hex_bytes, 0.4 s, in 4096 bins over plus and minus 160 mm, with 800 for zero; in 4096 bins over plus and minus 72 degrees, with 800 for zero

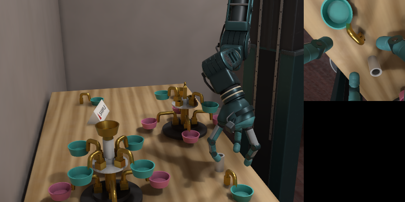R 211 502 955, 0 100 0, -64 0 77, 72, tips 0 -44 152, 39 22 152, -38 22 152. Base. Camera 598, -1 34 94, 100 2 0

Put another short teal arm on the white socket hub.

80080080080080080083B800800800800800800800800800AF582F8D2
